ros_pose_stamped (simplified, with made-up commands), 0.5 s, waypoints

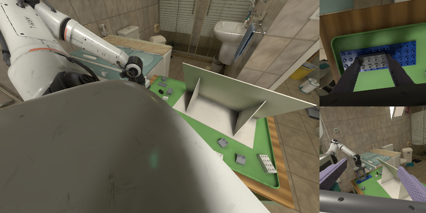R 435 -207 448, -3 100 -7, 94 1 -34, 128. L 220 432 29, 0 0 -100, 84 54 0, 63. Base. Head 59 50. Camera 110 66 498, 33 55 -77, 86 -52 0
right_pose: {position: {x: 0.4354, y: -0.2065, z: 0.4477}, orientation: {x: -0.591, y: -0.431, z: -0.383, w: 0.564}}
right_gripper: {position: 0.1280}
left_pose: {position: {x: 0.2198, y: 0.4317, z: 0.0291}, orientation: {x: 0.480, y: 0.877, z: 0.002, w: 0.001}}
left_gripper: {position: 0.0634}
base: {forward: 0.0000, left: 0.0000, turn_left: 0.000}
head: {pan: 1.027, tilt: 0.874}

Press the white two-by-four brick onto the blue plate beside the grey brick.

right_pose: {position: {x: 0.4355, y: -0.2064, z: 0.4479}, orientation: {x: -0.590, y: -0.431, z: -0.383, w: 0.564}}
left_pose: {position: {x: 0.2203, y: 0.4295, z: 0.0487}, orientation: {x: 0.483, y: 0.875, z: 0.004, w: 0.000}}
left_gripper: {position: 0.0476}
base: {forward: -0.0001, left: 0.0000, turn_left: 0.000}
